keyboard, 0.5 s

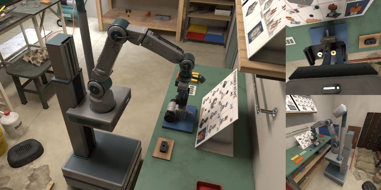R 213 810 966, 0 100 0, -34 0 -94, 16. Base. Camera 987, 0 63 77, 100 0 0

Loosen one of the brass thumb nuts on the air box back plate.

> z15
